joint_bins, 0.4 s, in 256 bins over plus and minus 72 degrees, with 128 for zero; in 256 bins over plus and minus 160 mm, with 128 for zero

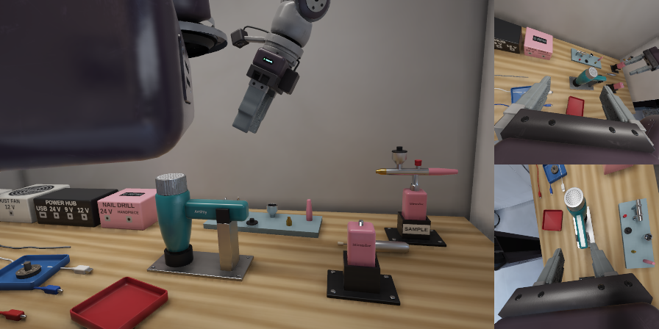R joints 43 21 23 115 37 43 40, 319 -305 1144, 9 47 -88, 91 -40 -11, 50. L joints 18 -8 44 138 -75 -53 -147, 328 93 1212, 49 -65 -58, -56 -75 35, 94. Torso joints 918. Base. Camera -228 -229 1177, 97 -13 -19, -14 -99 -6

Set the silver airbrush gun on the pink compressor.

102 158 119 99 98 122 180 137 128 128 128 128 128 128 128 255 128 128 128 128
